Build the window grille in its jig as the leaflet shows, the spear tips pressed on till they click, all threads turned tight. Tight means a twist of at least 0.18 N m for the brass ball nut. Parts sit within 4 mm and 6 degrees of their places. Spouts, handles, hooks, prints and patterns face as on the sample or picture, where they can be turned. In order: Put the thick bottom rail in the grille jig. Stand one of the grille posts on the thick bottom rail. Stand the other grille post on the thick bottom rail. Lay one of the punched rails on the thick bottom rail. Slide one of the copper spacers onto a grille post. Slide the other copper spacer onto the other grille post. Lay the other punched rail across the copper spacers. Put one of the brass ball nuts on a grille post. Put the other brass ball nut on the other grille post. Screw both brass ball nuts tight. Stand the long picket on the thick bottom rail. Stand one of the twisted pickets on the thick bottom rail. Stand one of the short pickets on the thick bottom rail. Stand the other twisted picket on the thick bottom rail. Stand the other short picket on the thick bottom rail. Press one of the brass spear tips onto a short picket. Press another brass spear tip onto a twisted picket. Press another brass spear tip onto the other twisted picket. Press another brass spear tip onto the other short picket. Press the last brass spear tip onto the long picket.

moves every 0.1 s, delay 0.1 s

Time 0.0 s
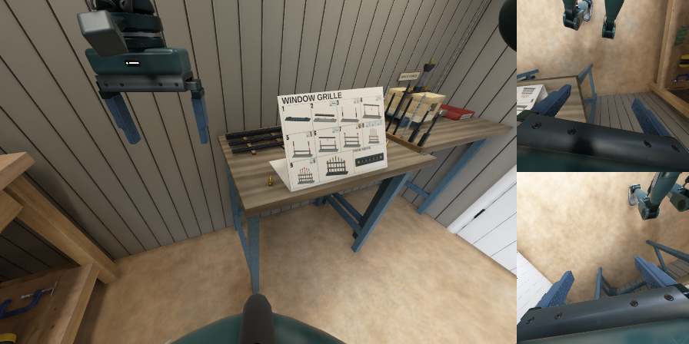C537 R635540277500600500400500500110e561489290 L461534317500600501400500499110e401490274

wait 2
R498500499499500501500
R495501497497499501500
R492501495495498502500
R489501493493498503500
R485501492491497505500e494510508
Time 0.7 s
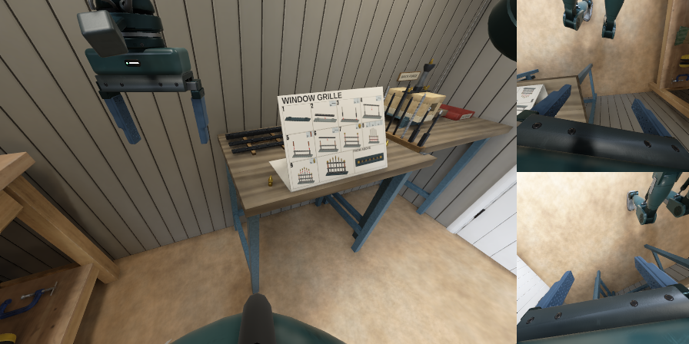C537 R633541276498600495400498498110e560490291 L461534317500600501400500499110e401490274

R482501490489497506500e493513511
R479500488487497507500e491514511
R476499487486497508500e490515511
R474498486485497508500e489518512
R477496485485498508500e492521513
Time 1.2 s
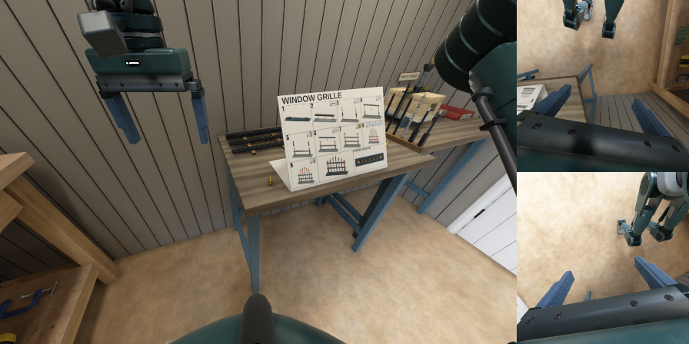C537 R622541270487595473401485494110e556496296 L461534317500600501400500499110e401490274

R486496484488501505500e500522513
R500496484493503500500e510522512
R511495484498503496500e517522511
R517493484499502493500e522522510
R520491483499502491500e524523509
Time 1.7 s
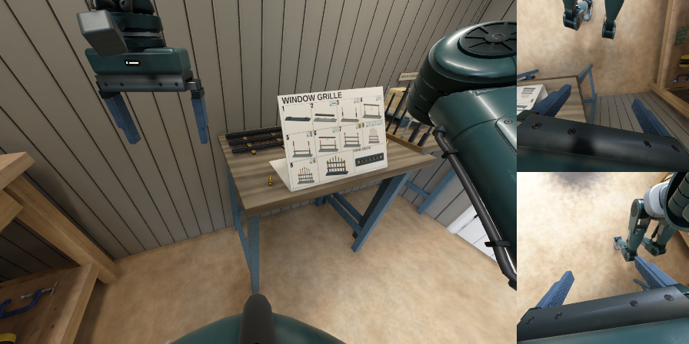C537 R620538261485590460401483499110e558507302 L461534317500600501400500499110e401490274

R520488482498501489500e525526508
R519485482497500487500e525527506
R518480482495499486500e526527504
R517476482492498486500e526530503
R516472484489496485500e529531500
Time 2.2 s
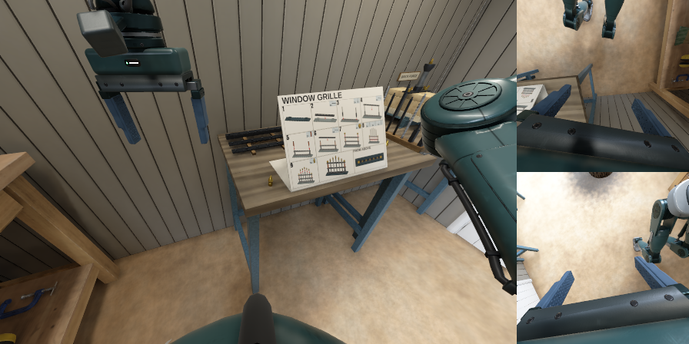C537 R630530252504589455400505500110e571520306 L461534317500600501400500499110e401490274

R514468487487495484500e529534498
R511464490484493484500e529533495
R508460495481492484500e530535492
R504457502477491484500e529534489
R500456510474490485500e529534486
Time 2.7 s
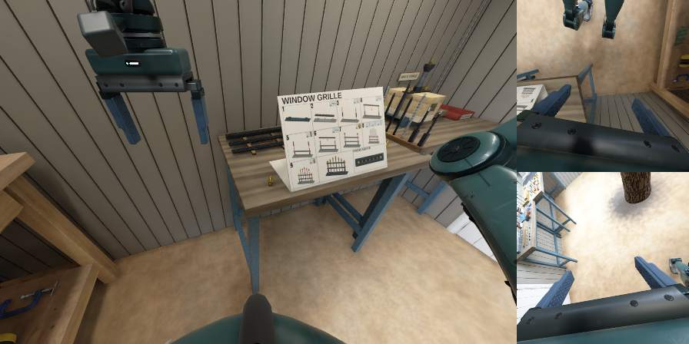C537 R636511247534567434406531483110e586538304 L461534317500600501400500500110e401491274

R496456518470490487500e530534482
R493457528467490488500e530532479
R490461538463491490500e529529476
R487468548460492492500e530527472
R485477558457493493500e529525469
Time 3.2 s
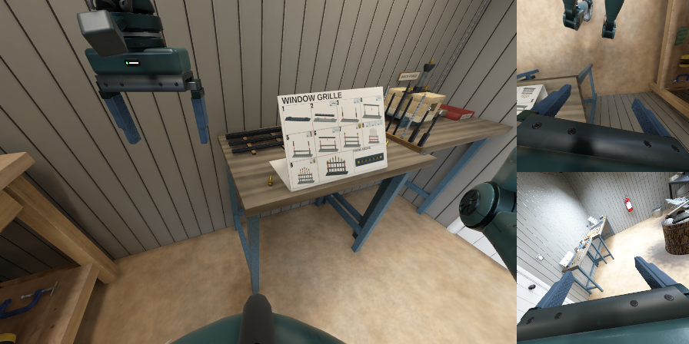C537 R633488261557512419420528447110e601554295 L461534317500600501400500499110e401490274

R483489565454495495500e527523467
R483502571451497496500e526519465
R482513569452500493500e528513461
R475515553462500482500e531502457
R460510530475498468500e532489456
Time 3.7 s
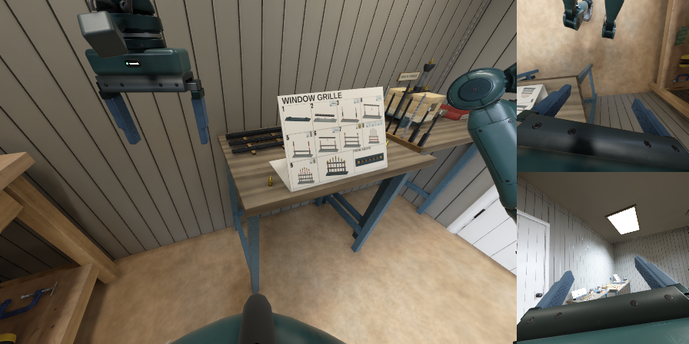C537 R623487296558442443423485437110e616565277 L461534317500600501400500499110e401490274

R445508512482496458500e530479456
R431513501485497453500e526476457
R424518490491502454500e518477467
R424520479501508459500e511482479
R431520469513515467500e506487489
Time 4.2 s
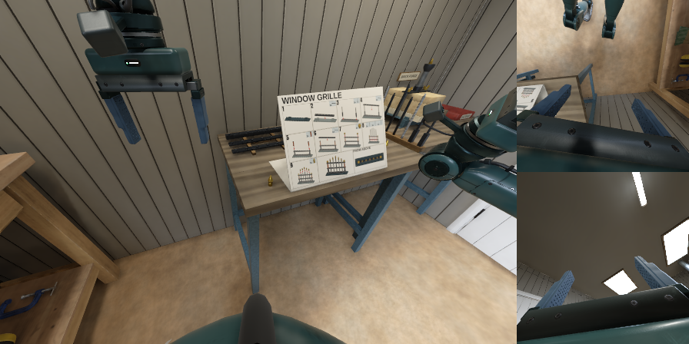C537 R591495299498406466426525437110e629556255 L461534317500600501400500499110e401490274

R438521462524520477500e502490499
R446523457535523486500e500491505
R453528457542522492500e499491508
R459535461545519495500e499490508
R465540466546516498500e499491507
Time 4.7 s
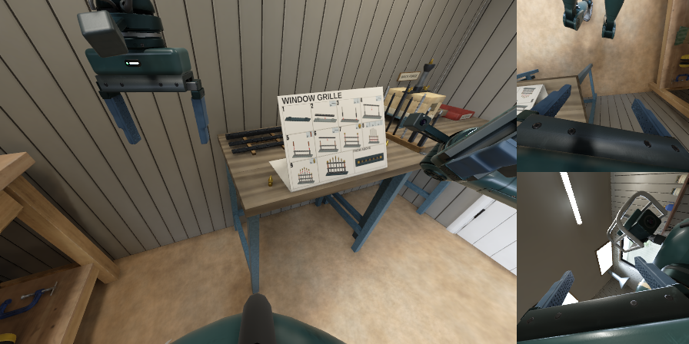C537 R562508280453439436425566492110e631550254 L461534317500600501400500500110e401490274

R472544472547512500500e498490508
R478546479547508501500e499491506
R484547486546504502500e498489507
R490547493545500503500e500489504
R496546499543496503500e499489505
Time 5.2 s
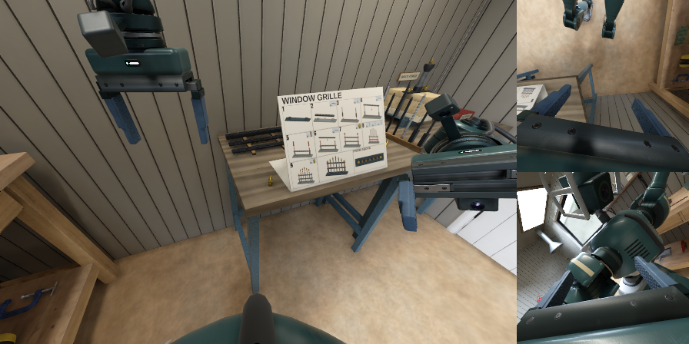C537 R550532269441501419427543553110e630545257 L461534317500600501400500499110e401490274

R500543505541494502500e499490504
R504540509540491502500e500490503
R507537513538489501500e498491502
R510533517535487500500e498490502
R512529520533486499500e499489501
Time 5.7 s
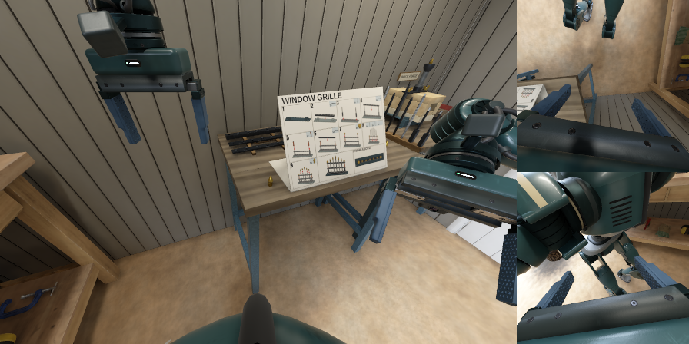C537 R551553273452555432418498557110e630540259 L461534317500600501400500499110e401490274

R514524522531485497500e500492501
R515520522528485496500e499492501
R515516523526485496500e500492499
R516512523524485495500e500493499
R516509523521485494500e499494501
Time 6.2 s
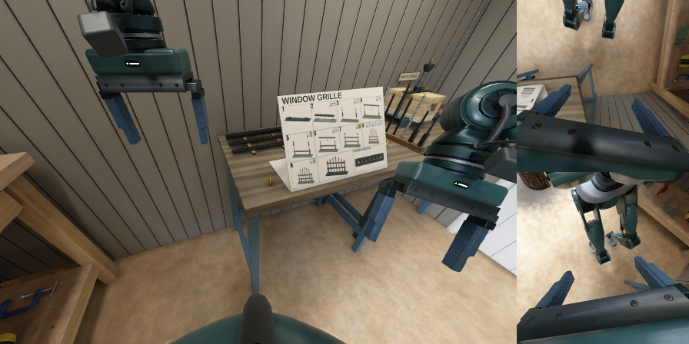C537 R559564284471587459405480526110e630536259 L461534317500600501400500499110e401490274

R515506522519486494500e499493500
R514504521517487494500e500494499
R513502519515488493500e500495500
R512500517513489493500e499495501
R511499515511491494500e500496499
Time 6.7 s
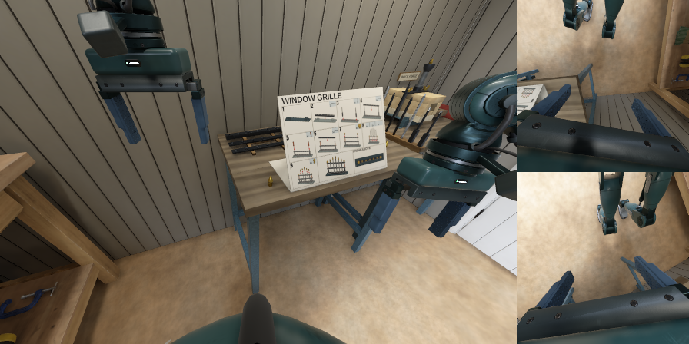C537 R566567295489598484401488496110e629533259 L461534317500600501400500500110e401490274

R510498513509492495500e500495498
R509498510507493495500
R506498509506494496500
R504498507505496497500
R503499505503497498500
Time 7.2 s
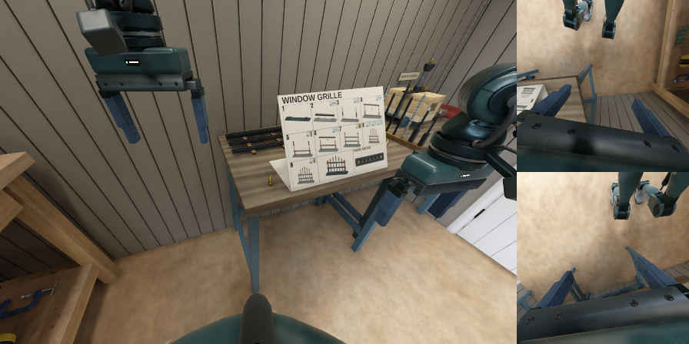C537 R571566301498600498402498482110e629530259 L461533317500600501400500499110e401490274

R502499502
hold
R500500500501500500500
hold
hold
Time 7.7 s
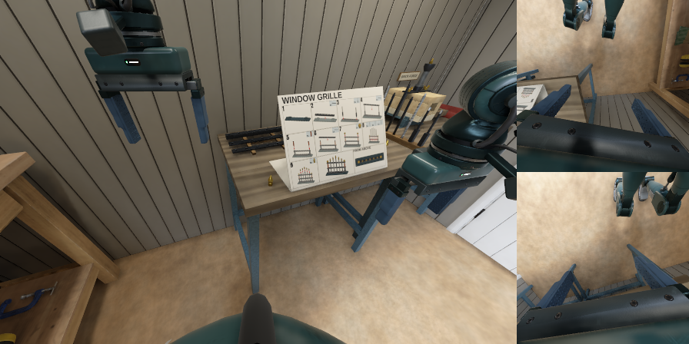C537 R571565302500600500402500480110e629530259 L461533317500600501400500499110e401490274

hold
R500497500e500495500 L500497500e500496500
R500492500e500490500 L500492500e500492500
R500487500e500485500 L500487500e500486500
R500482500e500481500 L500482500e500482500
R500477500e500479501 L500477500e500479500
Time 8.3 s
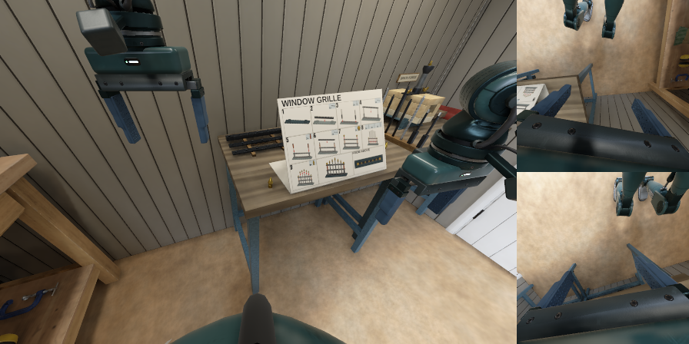C537 R571565302500600500402500480110e629530259 L461533317500600501400500499110e401490274

R500473500e499477501 L500473500e501477500
R500474500e499477501 L500474500e501477500
R500478500e500478501 L500477500e500478500
R500478500e500478500 L500478500e500478500
R500478500e500477500 L500478500e500478500
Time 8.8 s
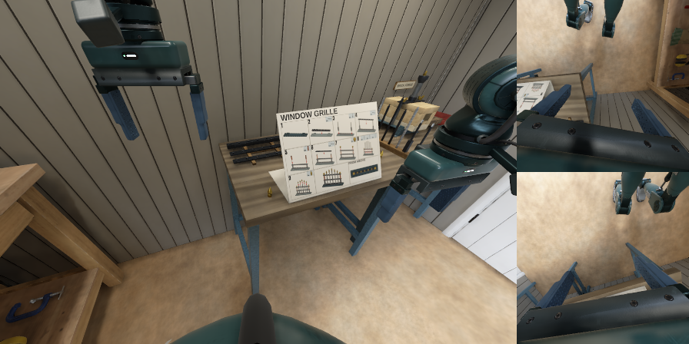C537 R571564302500600500402500480110e629530259 L461532317500600501400500499110e401490274

R500479500e500478500 L500479500e500478500
R500479500e500479500 L500479500e500478500
R500478500e500478500 L500479500e500478500
R500477500e500477500 L500477500e500478500
R500479500e500478500 L500479500e500479500
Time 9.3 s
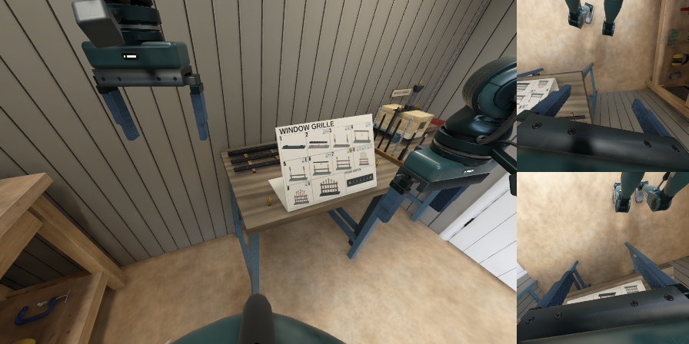C537 R571564302500600500402500480110e629530259 L461532317500600501400500499110e401490274

R500480500e500479500 L500479500e500479500
R500479500e500479500 L500479500e500479500
R500478500e500479501 L500479500e500479500
R500479500e500479500 L500480500e500479500
R500480500e500479500 L500479500e500479500
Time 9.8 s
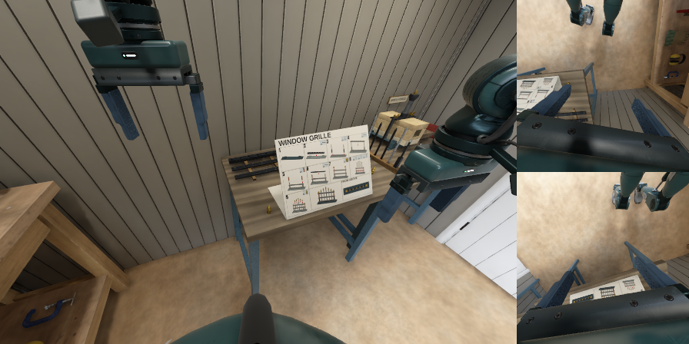C537 R571564302500600500402500480110e629529259 L461532317500600501400500499110e401490274

R500480500e500479500 L500479500e500479500
R500479500e500479500 L500479500e500479500
R500479500e500479500 L500480500e500479500
R500481500e500480500 L500481500e500479500
R500484500e500481500 L500484500e499480501
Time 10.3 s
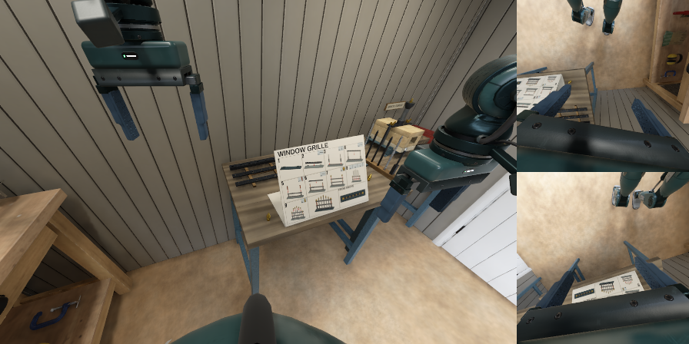C537 R571564302500600500402500480110e629529259 L461532317500600501400500499110e401490274

R500489500e501485499 L500489500e499485501
R500495500e500492499 L500495500e499492500
hold
L500499500
hold
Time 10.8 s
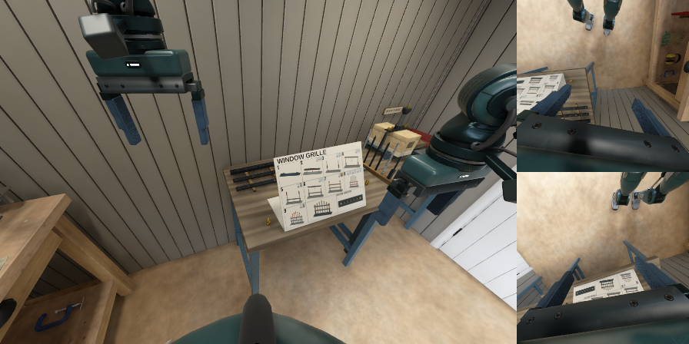C537 R571566302500600500402500480110e629530259 L461534317500600501400500499110e401490274

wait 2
R500499500 B500499500
B502497501
B503495502
B505493503
B506490503
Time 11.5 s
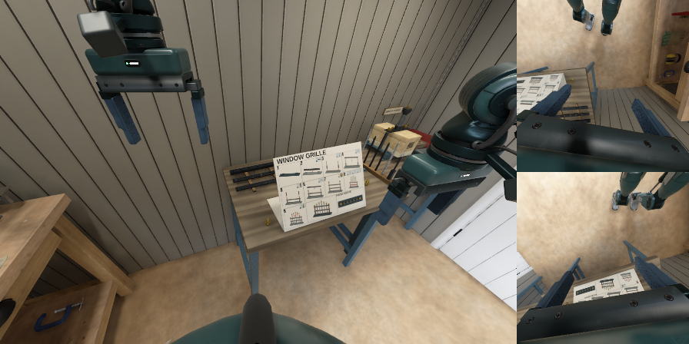C537 R571565302500600500402500480110e629530259 L461534317500600501400500499110e401490274

B508487504
B509485505
B511483505
B512481506
B514478507
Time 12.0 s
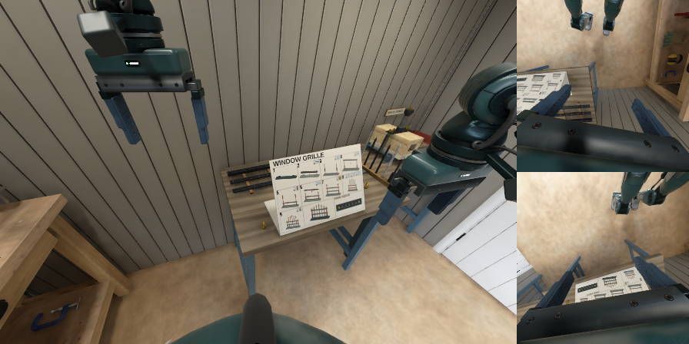C537 R571566302500600500402500480110e629530259 L461534317500600501400500499110e401490274

B515476508
B516474508
B517473509
B519471510
B520469510
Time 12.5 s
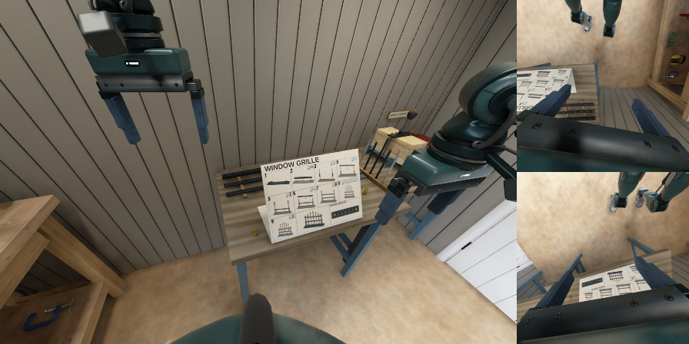C537 R571566302500600500402500480110e629530259 L461534317500600501400500499110e401490274

B521467510
B521466511
B522465512
B523463512
B524462512
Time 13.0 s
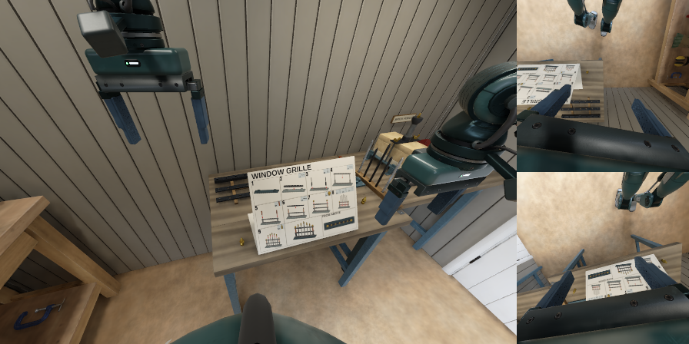C537 R571566302500600500402500480110e629530259 L461534317500600501400500499110e401490274

B525461512
B525461513
B525460513
B526459513
B526459513
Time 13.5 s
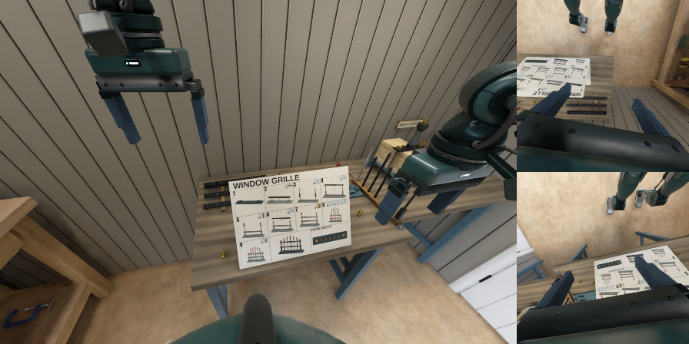C537 R571565302500600500402500480110e629530259 L461534317500600501400500499110e401490274

B527459514
B526459514
B526459514
B526459513
B526459513
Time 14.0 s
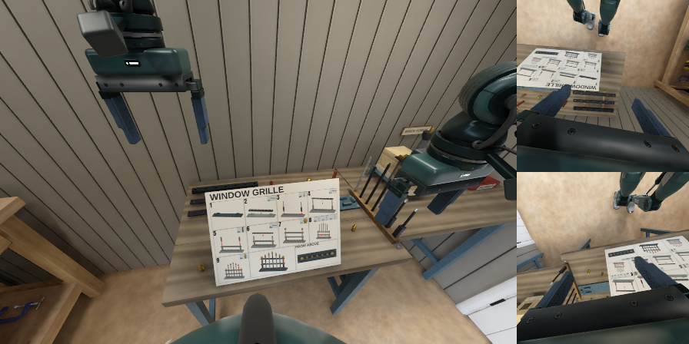C537 R571565302500600500402500480110e629530259 L461534317500600501400500499110e401490274

B526459513
B525460513
B525461512
B524463512
B523464512
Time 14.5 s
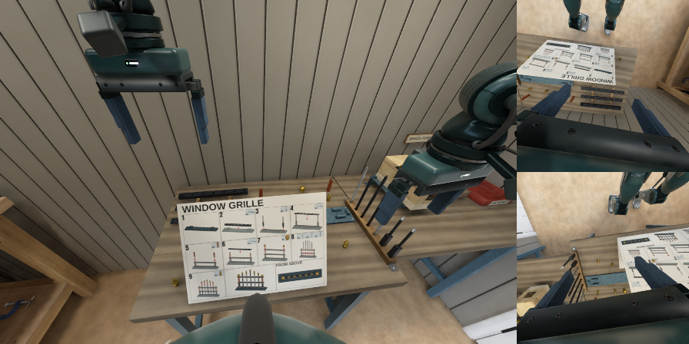C537 R571566302500600500402500480110e629530259 L461534317500600501400500499110e401490274

R500500500 B522465512
B522465511
B521467511
B520469510
B518471509
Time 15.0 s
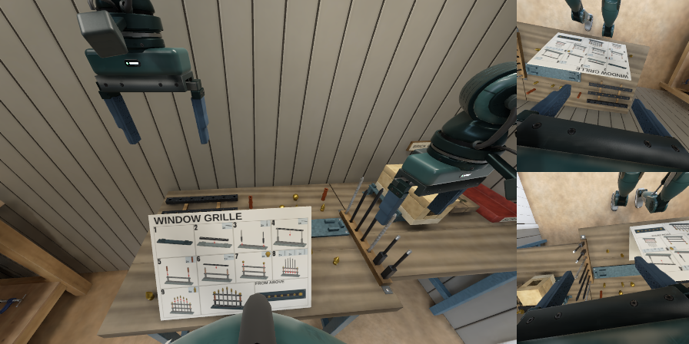C537 R571566302500600500402500480110e629530259 L461534317500600501400500499110e400490274

B517472509
B516474509
B515476508
B514478507
B512480506
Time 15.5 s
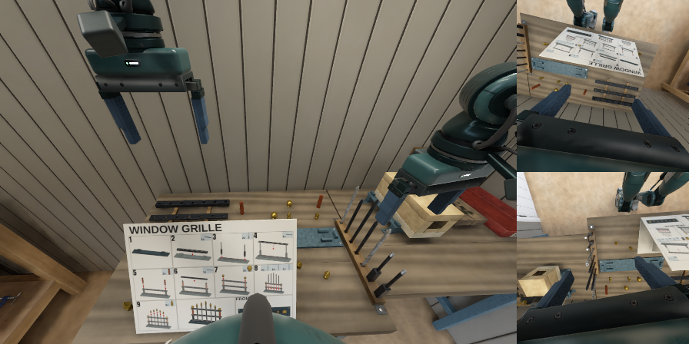C537 R571566302500600500402500480110e629530259 L461534317500600501400500499110e400490274

B511483505
B509485505
B508488504
B506490503
B505492502
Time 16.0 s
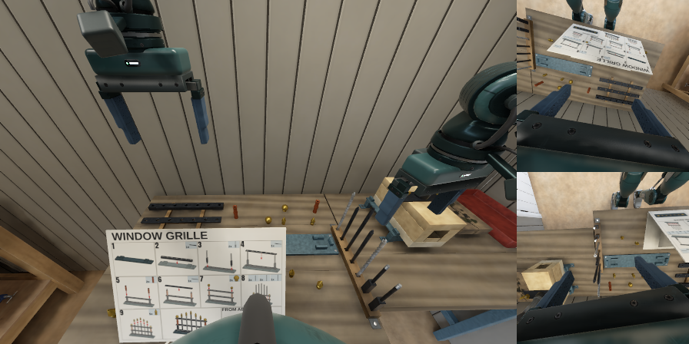C537 R571566302500600500402500480110e629530259 L461534317500600501400500499110e401490274

B504494502
hold
hold
hold
hold
